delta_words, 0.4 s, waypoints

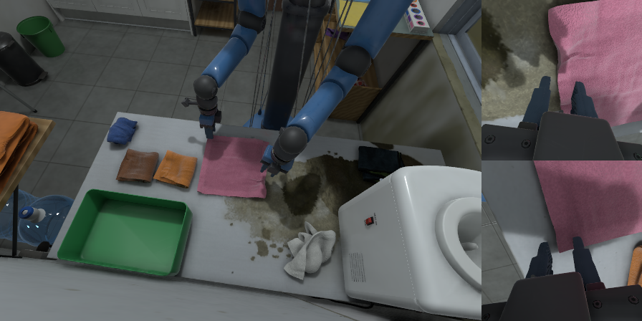R -106 757 517, -2 99 -10, -15 -10 -98, 30. L 116 727 334, -16 99 5, -92 -17 36, 30. Base. Camera 1540, 2 89 46, 100 -2 0

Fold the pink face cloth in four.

R right 0 L right 3 up 7 away 46 tipnear 3 cw 26 tipright 4 B500500500
